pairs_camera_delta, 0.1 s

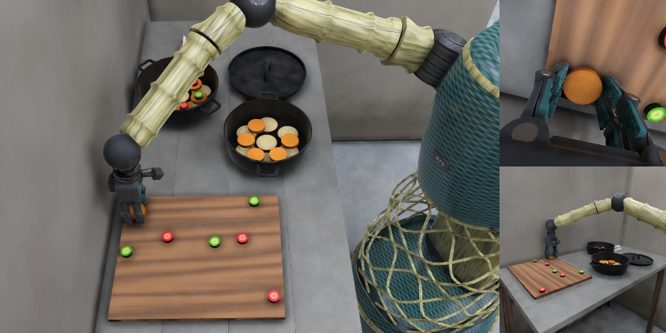R -303 111 1399, -4 63 78, 2 78 -63, 51. Base. Camera 1993, 0 -63 -78

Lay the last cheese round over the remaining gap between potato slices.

position x=+3 y=-18 z=-18 rotation rx=+0.0 ry=+0.0 rz=+0.1 grip=-1 | base forward=+0 left=+0 turn_left=+0.0
